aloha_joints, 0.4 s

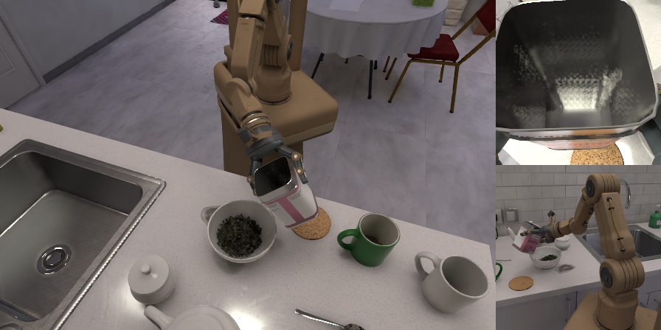R joints 42 27 116 104 49 -33, 474 -194 178, 91 -2 -41, -25 -82 -52, 67, tips 0 -44 122, 10 38 123, -10 38 123. Torso joints 504. Camera 787 -390 627, -64 26 -73, 40 92 -2
[0.741, 0.478, 2.029, 1.819, 0.863, -0.572, 0.64, 0.000, -0.044, 0.122, 0.010, 0.038, 0.123, -0.010, 0.038, 0.123, 0.504]

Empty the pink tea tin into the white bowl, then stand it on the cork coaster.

[0.557, 0.394, 2.218, 2.056, 0.766, -0.983, 0.50, 0.000, -0.016, 0.119, 0.010, 0.014, 0.119, -0.010, 0.014, 0.119, 0.504]
